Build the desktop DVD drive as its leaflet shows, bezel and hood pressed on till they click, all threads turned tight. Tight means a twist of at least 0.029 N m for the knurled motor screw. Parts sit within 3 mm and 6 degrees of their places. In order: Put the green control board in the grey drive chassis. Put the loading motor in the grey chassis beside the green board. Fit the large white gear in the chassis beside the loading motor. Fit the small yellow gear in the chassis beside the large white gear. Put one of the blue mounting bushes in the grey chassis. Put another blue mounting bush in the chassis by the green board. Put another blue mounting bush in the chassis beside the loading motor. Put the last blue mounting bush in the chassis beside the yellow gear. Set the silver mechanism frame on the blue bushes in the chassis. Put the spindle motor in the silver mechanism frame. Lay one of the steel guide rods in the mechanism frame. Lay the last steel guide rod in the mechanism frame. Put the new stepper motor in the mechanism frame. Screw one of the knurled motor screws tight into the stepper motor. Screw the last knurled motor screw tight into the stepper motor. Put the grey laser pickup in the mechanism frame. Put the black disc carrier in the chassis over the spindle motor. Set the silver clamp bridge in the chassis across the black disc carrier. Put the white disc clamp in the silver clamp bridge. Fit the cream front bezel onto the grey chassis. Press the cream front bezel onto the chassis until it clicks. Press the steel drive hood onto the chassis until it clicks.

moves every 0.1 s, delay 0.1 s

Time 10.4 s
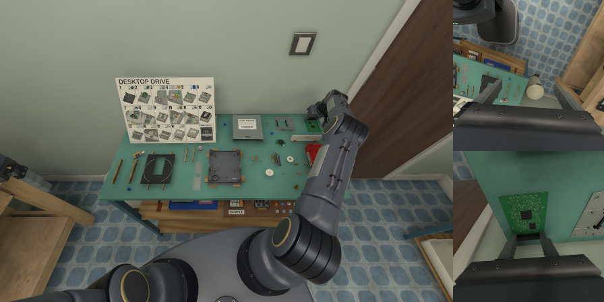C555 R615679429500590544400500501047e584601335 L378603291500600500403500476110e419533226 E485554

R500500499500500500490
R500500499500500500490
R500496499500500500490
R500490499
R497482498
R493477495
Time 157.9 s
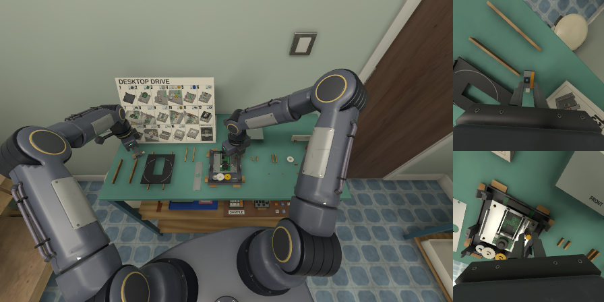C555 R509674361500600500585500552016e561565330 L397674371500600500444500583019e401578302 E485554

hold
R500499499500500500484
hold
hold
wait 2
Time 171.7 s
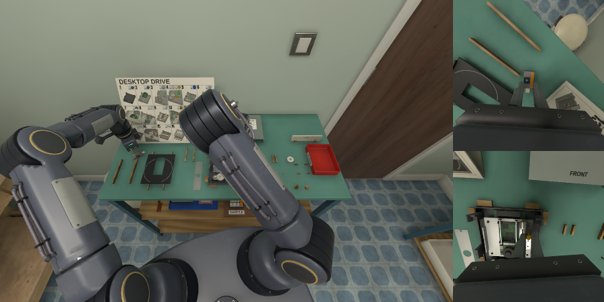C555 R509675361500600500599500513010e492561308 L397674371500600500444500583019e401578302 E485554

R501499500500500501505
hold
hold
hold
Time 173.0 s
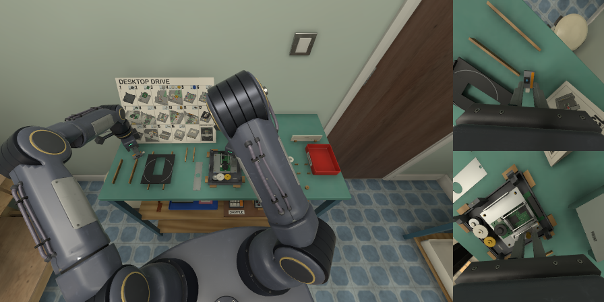C555 R509673361499600501537500593015e505554311 L397674371500600500444500583019e401578302 E485554

R501499499500442499500
R501499499500443500500
R501499499500442500500
R501500499500441500500
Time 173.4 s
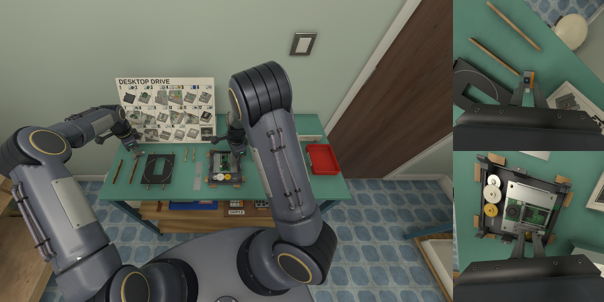C555 R509673361500600501457499590015e515551314 L397674371500600500444500583019e401578302 E485554

R500500499500442500500
R501499499500442500500
R501499499500441500500
R501500499500442499500
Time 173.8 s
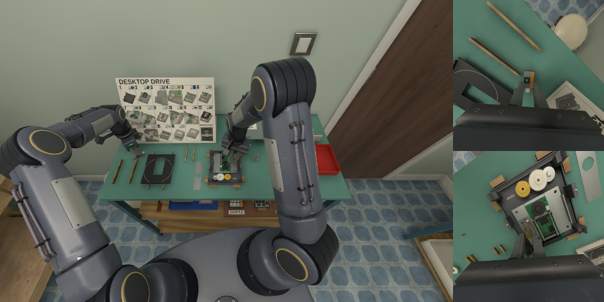C555 R509673361499600500402499518015e527551318 L397674371500600500444500583019e401578302 E485554

R500500499500442500500
R500499499500442500500
R501499499500441500500
R500499499501442500500
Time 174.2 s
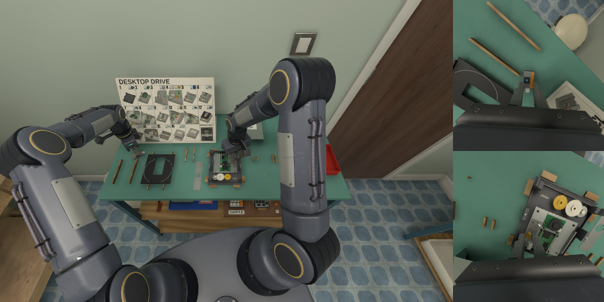C555 R509673361500600500415500447015e534552321 L397674371500600500444500583019e401578302 E485554

R500500499501442500500
R501500499500441500500
R501500499500442499500
R500499500500441500500
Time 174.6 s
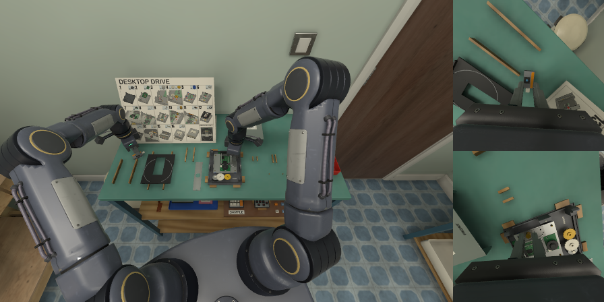C555 R509673361499600500493500400015e544554324 L397674371500600500444500583019e401578302 E485554

R500499499500442500500
R501500499501442500500
R500500498501442500500
R500500499500441500500
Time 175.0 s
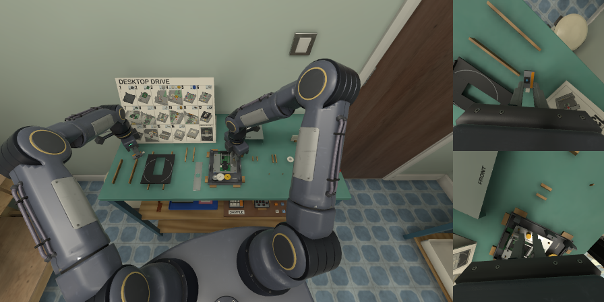C555 R509673361500600501569501428015e551558326 L397674371500600500444500583019e401578302 E485554

R500499499500442500500
R501499499500442500500
R500501499501454500500
R500504500501476500500
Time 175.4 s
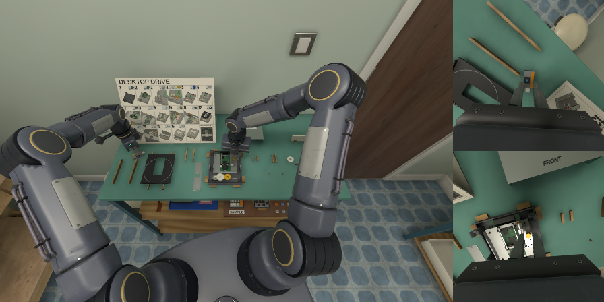C555 R509673361500600500600500492015e556561328 L397674371500600500444500583019e401578302 E485554

R500505499500493500500
hold
hold
hold
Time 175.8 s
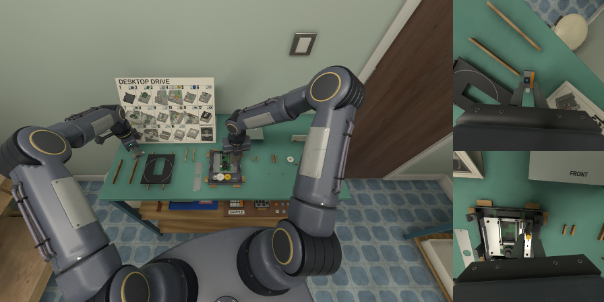C555 R509675361500600500599500514015e558563329 L397674371500600500444500583019e401578302 E485554

R500499499500501500485
hold
hold
hold
hold
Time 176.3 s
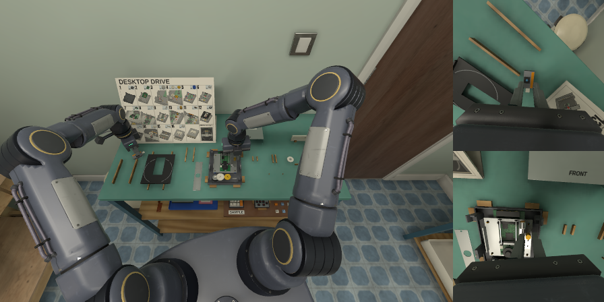C555 R509675361500600500599500513011e557563329 L397674371500600500444500583019e401578302 E485554

hold
R500500499500512500500
R500500499500534500500
R500500499500551500500
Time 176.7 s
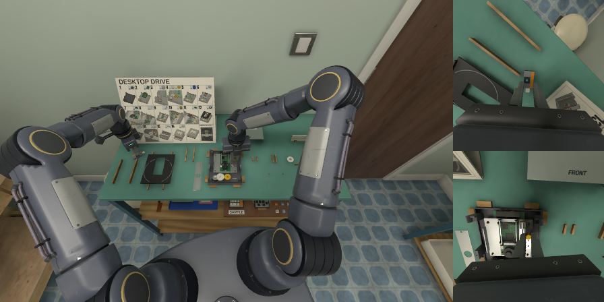C555 R509675361500600500600500507010e557563329 L397674371500600500444500583019e401578302 E485554

R500500499500556500500
R501500499500557500500
R501500499500559500500
R501499499500558500500
